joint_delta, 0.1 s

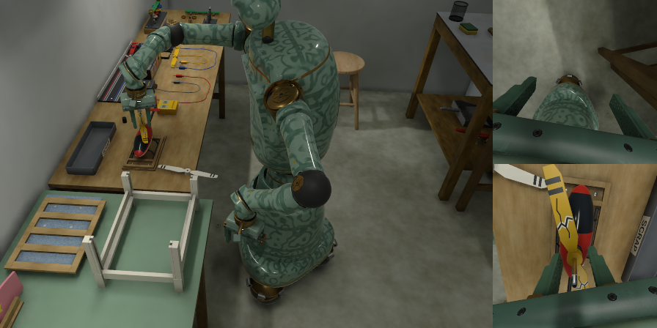R joints 106 16 -93 83 126 -106 4, 552 -43 884, 0 1 -100, 99 12 0, 38. L joints 77 90 -120 132 61 -61 -52, 248 381 666, -1 0 -100, 79 -62 -1, 110. Torso joints 216. Base. Camera 416 1248 1768, -14 -75 -65, -99 17 2

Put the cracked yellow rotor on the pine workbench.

R501500500501502499501478 B500500500
